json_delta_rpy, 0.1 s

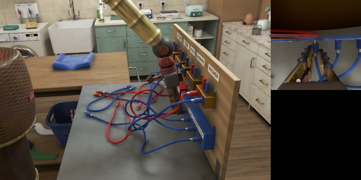R 825 -87 121, 23 -3 -97, 0 -100 4, 15. Base. Camera 592 -995 664, 6 90 -44, 100 -8 -4

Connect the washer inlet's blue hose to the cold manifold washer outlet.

{"arm": {"position": {"x": 3.3, "y": 1.2, "z": 0.8}, "rotation": {"roll": -2.2, "pitch": -0.3, "yaw": 0.0}, "grip": 0.00}}
